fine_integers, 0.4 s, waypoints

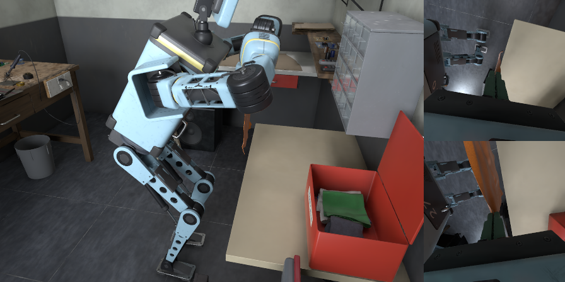R 319 -105 263, -14 1 -99, 99 0 -14, 2. L 316 118 263, -13 -9 -99, 99 0 -13, 2. Base. Camera 430 -1146 672, -19 85 -49, 97 22 0
31853,-10481,26269,-21486,-21392,1488,173,31569,11763,26298,-21934,-22009,2431,170,0,0,0

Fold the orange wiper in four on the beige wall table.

31759,-10454,21616,-21498,-21391,1521,0,31568,11743,21687,-21938,-21995,2421,0,-19,-4,0
